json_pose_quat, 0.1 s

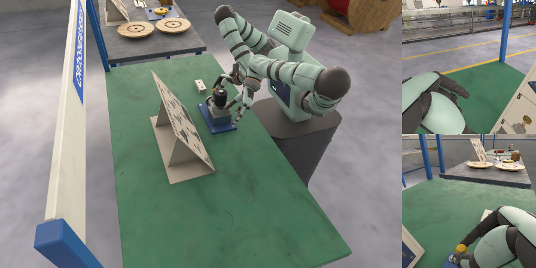R 422 -104 136, 69 1 -72, -1 -100 -2, 4, tips 13 26 104, 13 48 105, 5 37 53. L 474 204 244, 66 -5 -75, -7 -100 0, 48, tips 13 2 105, 13 -81 105, 5 -37 62. Base. Camera 799 833 849, -22 -67 -71, -95 30 1
{"right": {"position": [0.422, -0.104, 0.136], "rotation": [0.007, -0.927, 0.007, -0.374], "gripper": 0.004, "thumb": [0.013, 0.026, 0.104], "index": [0.013, 0.048, 0.105], "middle": [0.005, 0.037, 0.053]}, "left": {"position": [0.474, 0.204, 0.244], "rotation": [0.013, 0.934, -0.033, 0.355], "gripper": 0.048, "thumb": [0.013, 0.002, 0.105], "index": [0.013, -0.081, 0.105], "middle": [0.005, -0.037, 0.062]}, "base": [0.000, 0.000, 0.000]}

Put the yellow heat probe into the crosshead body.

{"right": {"position": [0.422, -0.104, 0.131], "gripper": 0.000, "thumb": [0.014, 0.037, 0.101], "index": [0.015, 0.038, 0.102]}, "left": {"thumb": [0.014, 0.002, 0.104]}}
